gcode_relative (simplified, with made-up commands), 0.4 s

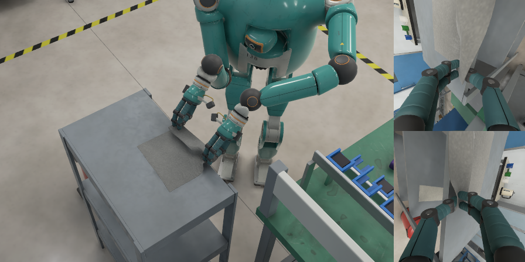R 509 -264 932, 63 -38 -67, 58 -33 74, 0, tips 0 -8 148, 12 5 147, -12 6 147. L 635 -135 932, 57 -45 -68, -53 43 -73, 0, tips 0 9 147, 12 -6 148, -12 -7 148. Camera 1505 -39 2152, -62 -10 -78, -17 99 1

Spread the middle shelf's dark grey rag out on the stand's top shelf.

T1 G91 G1 X-5.7 Y7.0 Z-2.2
T2 G91 G1 X-6.0 Y6.4 Z-2.2 A0.0 B0.0 C0.0 S0.3
